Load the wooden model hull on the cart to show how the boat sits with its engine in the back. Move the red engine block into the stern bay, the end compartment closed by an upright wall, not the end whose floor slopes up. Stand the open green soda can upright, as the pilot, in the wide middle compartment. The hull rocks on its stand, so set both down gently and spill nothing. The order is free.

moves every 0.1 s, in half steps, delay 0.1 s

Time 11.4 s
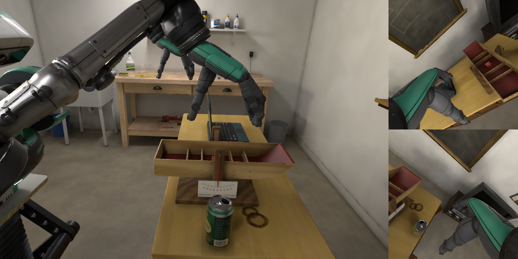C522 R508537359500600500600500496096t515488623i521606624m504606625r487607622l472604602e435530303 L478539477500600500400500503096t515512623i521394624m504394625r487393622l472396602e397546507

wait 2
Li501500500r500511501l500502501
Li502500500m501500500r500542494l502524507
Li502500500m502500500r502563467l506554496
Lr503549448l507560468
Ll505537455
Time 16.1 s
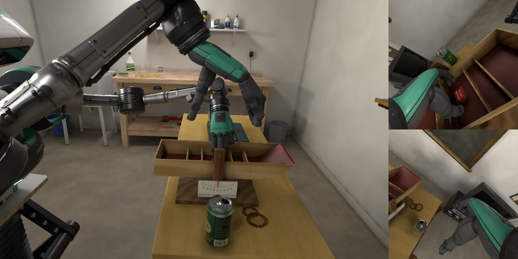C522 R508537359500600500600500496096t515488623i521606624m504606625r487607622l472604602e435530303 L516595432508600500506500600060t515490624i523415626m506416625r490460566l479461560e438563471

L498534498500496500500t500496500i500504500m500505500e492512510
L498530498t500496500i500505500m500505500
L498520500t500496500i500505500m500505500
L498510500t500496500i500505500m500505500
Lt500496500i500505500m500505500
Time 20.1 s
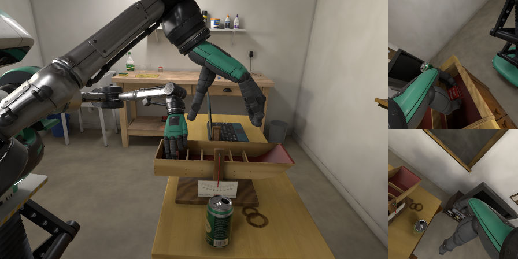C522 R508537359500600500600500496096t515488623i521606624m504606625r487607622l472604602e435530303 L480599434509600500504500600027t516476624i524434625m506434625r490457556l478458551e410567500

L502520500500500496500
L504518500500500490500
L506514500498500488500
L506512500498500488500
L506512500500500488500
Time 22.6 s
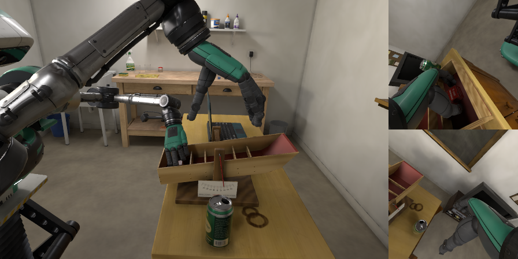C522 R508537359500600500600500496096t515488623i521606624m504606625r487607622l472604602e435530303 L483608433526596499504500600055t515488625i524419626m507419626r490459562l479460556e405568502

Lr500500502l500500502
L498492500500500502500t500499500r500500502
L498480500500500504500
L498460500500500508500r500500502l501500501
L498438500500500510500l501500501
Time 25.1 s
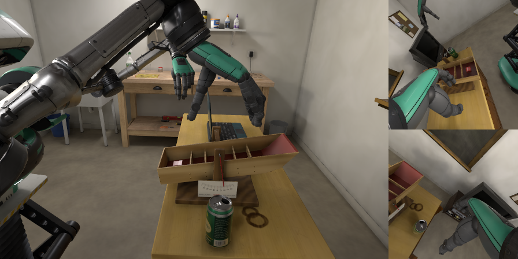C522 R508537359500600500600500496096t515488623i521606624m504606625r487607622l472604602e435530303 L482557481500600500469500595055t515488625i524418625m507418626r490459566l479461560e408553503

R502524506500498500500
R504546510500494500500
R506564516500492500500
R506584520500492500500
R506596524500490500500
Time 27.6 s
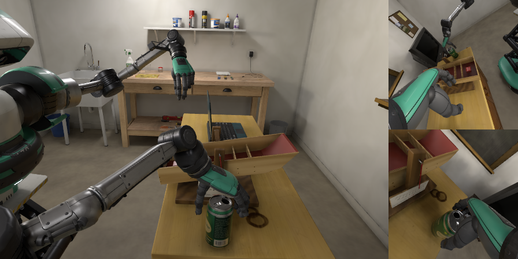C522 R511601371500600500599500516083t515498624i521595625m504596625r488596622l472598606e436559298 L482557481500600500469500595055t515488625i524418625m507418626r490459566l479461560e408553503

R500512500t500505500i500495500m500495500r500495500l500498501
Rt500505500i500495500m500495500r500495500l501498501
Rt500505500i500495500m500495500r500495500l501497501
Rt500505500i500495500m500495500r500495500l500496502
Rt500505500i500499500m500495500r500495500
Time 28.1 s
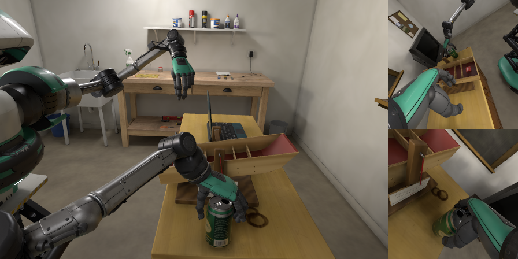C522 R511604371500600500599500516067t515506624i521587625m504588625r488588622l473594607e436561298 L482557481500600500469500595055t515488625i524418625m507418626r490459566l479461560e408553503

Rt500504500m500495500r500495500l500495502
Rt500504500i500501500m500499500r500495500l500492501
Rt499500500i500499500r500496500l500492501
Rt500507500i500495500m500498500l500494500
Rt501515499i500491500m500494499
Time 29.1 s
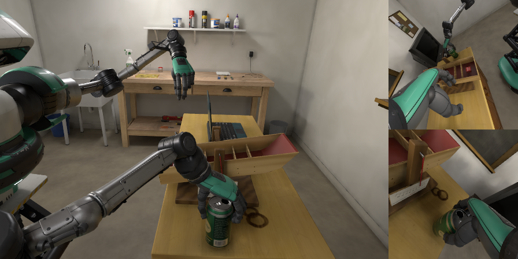C522 R511604371500600500599500516058t515512624i521585626m504586625r488580622l472582609e436561298 L482557481500600500469500595055t515488625i524418625m507418626r490459566l479461560e408553503

R500450504t500519497i500488499
R498432508
R498412516e510470518
R500400522
R500392528
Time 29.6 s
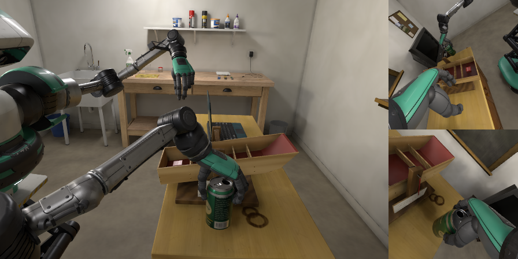C522 R511588373500600500599500516058t515512624i521584625m504585625r488579622l472580609e437556299 L482557481500600500469500595055t515488625i524418625m507418626r490459566l479461560e408553503

R500392530
R498392532
R498394536500500498500
R496402552500498496500
R496416570500496496500
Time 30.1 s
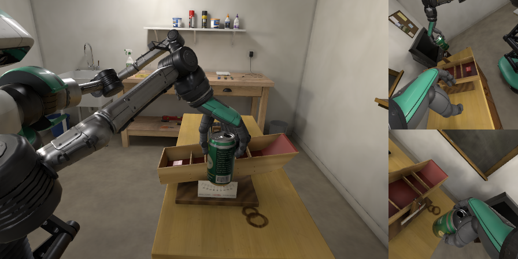C522 R511562381500600500599500516058t515512624i521584625m504585625r488579622l472580609e440543309 L482557481500600500470500595055t515488625i524418625m507418626r490459566l479461560e408553503

R496438588498492494500
R496460600498490492500
R496482608498490490500
R494496610500490490500e490476584 Le500500500
R494504610500490490500e482468582
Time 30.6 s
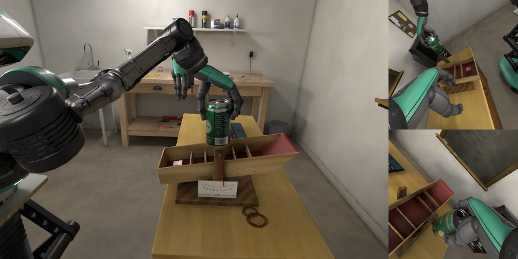C522 R510551405506600499597495523058t515512624i521584625m504585625r488579622l472580609e440533330 L482557481500600500469500595055t515488625i524418625m507418626r490459566l479461560e408553503

R496506608500490490500e474464588
R498516602500490490500e470476584
R502530588500490490500e476498576
R506550558500492490500
R512568530500494492500
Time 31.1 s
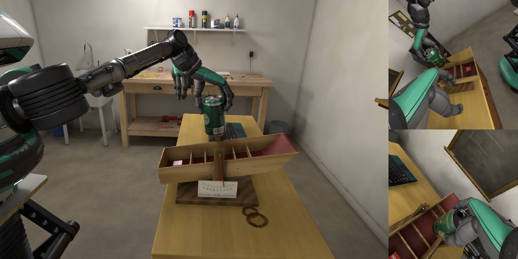C522 R510556431513599499594488532058t515512624i521584625m504585625r488579622l472580609e434528352 L482557481500600500469500595055t515488625i524418625m507418626r490459566l479461560e408552503

R514574508
R512566500500496498500e514538492
R508548498500498498500
R504532498
R502516498
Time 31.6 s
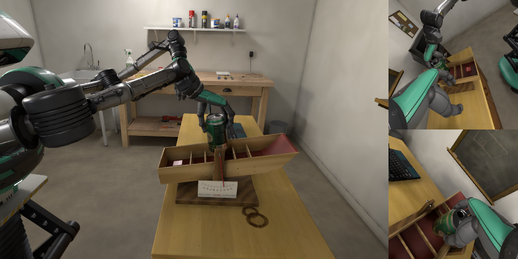C522 R513571433516599499592485535058t515512624i521584625m504585625r488579622l472580609e437536353 L482557481500600500469500595055t515488625i524418625m507418626r490459566l479461560e408553503

R500504500
hold
hold
hold
hold
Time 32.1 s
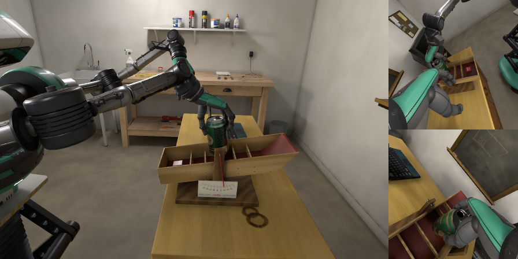C522 R513573433516599499593485535058t515512624i521584625m504585625r488579622l472580609e437537352 L482557481500600500469500595055t515488625i524418625m507418626r490459566l479461560e408553503

hold
R498496498
hold
hold
hold
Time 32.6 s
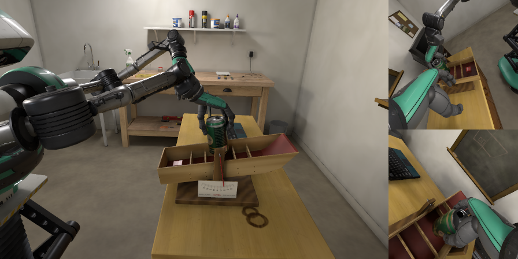C522 R513573433516599499593485535058t515512624i521584625m504585625r488579622l472580609e437537352 L482557481500600500469500595055t515488625i524418625m507418626r490459566l479461560e408553503

R502506500
R504516500
R506530500
R506538500
R508538500
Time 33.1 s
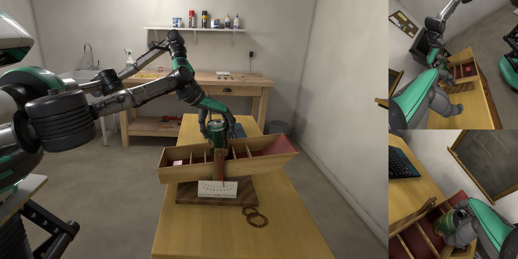C522 R514577433516599499593485535058t515512624i521584625m504585625r488579622l472580609e437538352 L482557481500600500469500595055t515488625i524418625m507418626r490459566l479461560e408553503

R506532502
R504524500
R502514500
R500506498
hold
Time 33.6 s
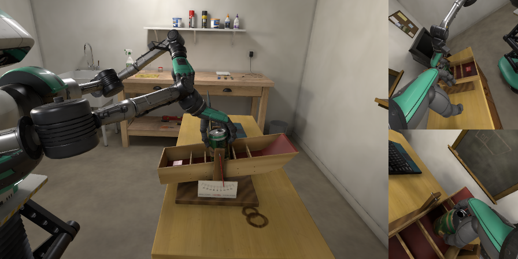C522 R515584433516599499593485535058t515512624i521584625m504585625r488579622l472580609e437542353 L482557481500600500469500595055t515488625i524418625m507418626r490459566l479461560e408553503

hold
R500498500
hold
R500498500
Rt500515498i499491499m501494499
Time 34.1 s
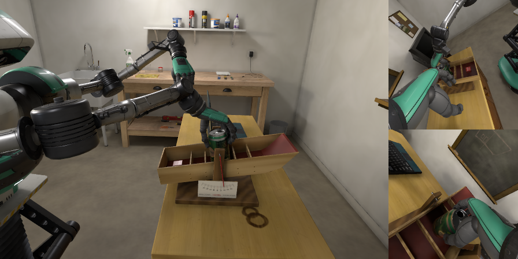C522 R515584433516599499593485535058t515512624i521584625m504585625r488579622l472580609e437542353 L482557481500600500469500595055t515488625i524418625m507418626r490459566l479461560e408553503

Rt500505500i500497500m500498500
Rt500499500i500501500m500501500r500501500l500501500
Rt500499500i500501500r500502500l500502500
Rt500499500i500502500m500502500r500503500l500503500
Rt500499500i500502500m500503500r500503500l500503500
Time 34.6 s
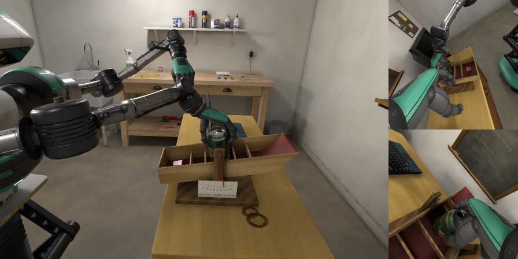C522 R515584433516599499593485535062t515509624i521585625m504586625r488580622l472582609e437542353 L482557481500600500469500595055t515488625i524418625m507418626r490459566l479461560e408553503

Rt500494500i500506500m500506500r500507500l500506500
Rt500488500i500510500m500510500r500514500l500513497
Rt500487500i500510500m500511500r500514500l500513496
Ri500507500m500506500r500511500l500509496
hold
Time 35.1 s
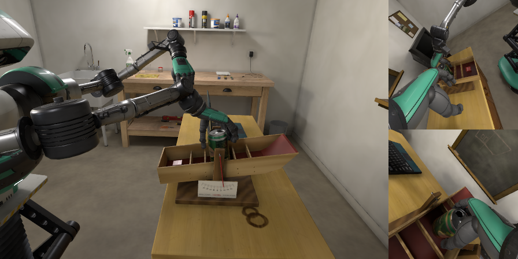C522 R515584433516599499593485535087t515496624i521597625m504598626r488596622l472597606e437542353 L482557481500600500470500595055t515488625i524418625m507418626r490459566l479461560e408553503

hold
hold
R498488500
R494474500
R490450500
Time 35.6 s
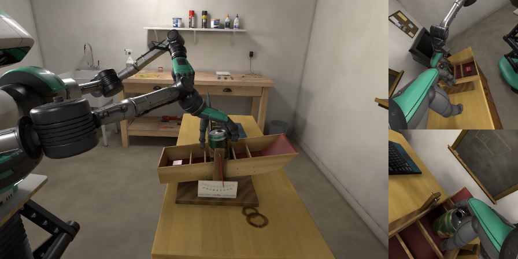C522 R515583433516599499593485535090t515494624i521599625m504599626r488599622l473596607e437542353 L482557481500600500470500595055t515488625i524418625m507418626r490459566l479461560e408553503

R488432498
R486418494
R486412486500500502500
R484418462502504506500
R486430436502508510500
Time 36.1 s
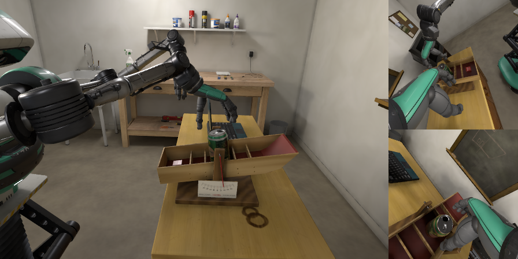C522 R512564431516599499593486535090t515494624i521599625m504599626r488599622l473596607e436534352 L482557481500600500469500595055t515488625i524418625m507418626r490459566l479461560e408553503

R488446412502510514500
R488460402502510516500
R490468408502510516500
R492476422500510514500
R494482446500506510500
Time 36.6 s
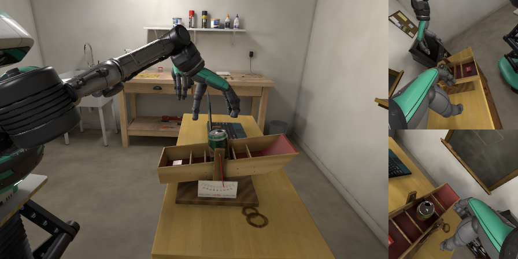C522 R509552410504600501596495526090t515494624i521599625m504599626r488599622l473596607e438527334 L482557481500600500469500595055t515488625i524418625m507418626r490459566l479461560e408553503

R496488466500504508500
R498494482
hold
hold
hold
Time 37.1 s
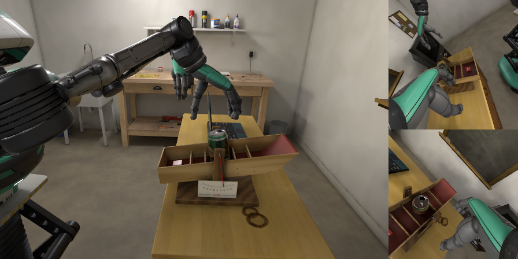C522 R508550403500600501597500524090t515494624i521599625m504599626r488599622l473596607e438525328 L482557481500600500469500595055t515488625i524418625m507418626r490459566l479461560e408553503

hold
hold
hold
hold
hold
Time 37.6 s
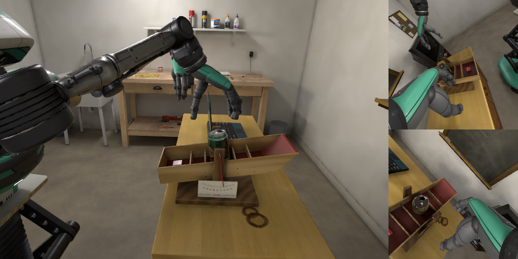C522 R508551403500600500597500524090t515494624i521599625m504599626r488599622l473596607e438525329 L482557481500600500470500595055t515488625i524418625m507418626r490459566l479461560e408553503

hold
hold
hold
hold
hold
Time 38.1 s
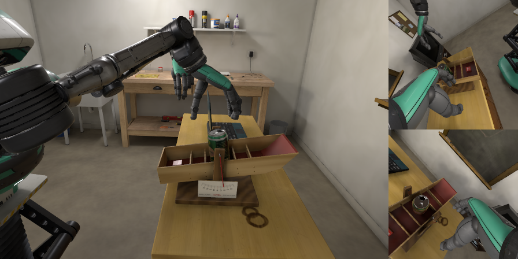C522 R508551403500600500597500524090t515494624i521599625m504599626r488599622l473596607e438525329 L482557481500600500469500595055t515488625i524418625m507418626r490459566l479461560e408553503

hold
hold
hold
hold
hold
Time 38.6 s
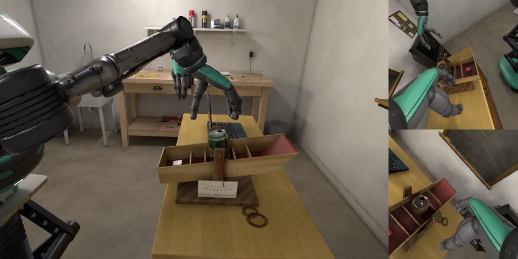C522 R508551403500600500597500524090t515494624i521599625m504599626r488599622l473596607e438525329 L482557481500600500470500595055t515488625i524418625m507418626r490459566l479461560e408553503

done
